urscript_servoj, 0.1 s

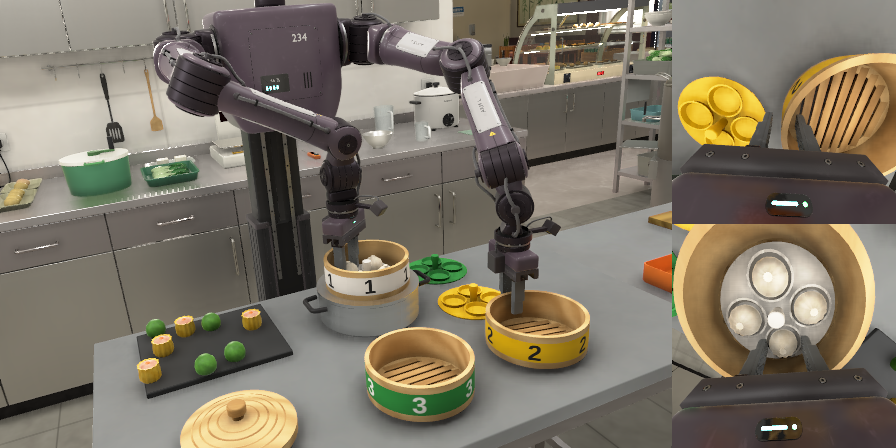R joints 84 6 -117 96 -63 -9 -40, 362 17 104, 0 0 -100, 64 -77 0, 48. L joints 79 23 -125 49 -52 16 25, 584 271 47, 0 0 -100, 98 -18 0, 33. Torso joints 879. Base. Camera 1375 -390 584, -88 34 -33, 38 92 -8
servoj([1.4659, 0.1034, -2.0436, 1.6816, -1.0987, -0.1573, -0.6973]) # right
rq_move(144) # right
servoj([1.3763, 0.4002, -2.1853, 0.8581, -0.9075, 0.2775, 0.4337]) # left
rq_move(179) # left
set_torso([0.879])
set_base([0.000, 0.000, 0.0000])

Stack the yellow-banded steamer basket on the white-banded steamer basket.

servoj([1.3758, 0.3963, -2.1863, 0.8504, -0.9093, 0.2837, 0.4311]) # left
rq_move(255) # left
set_base([0.000, 0.000, 0.0001])
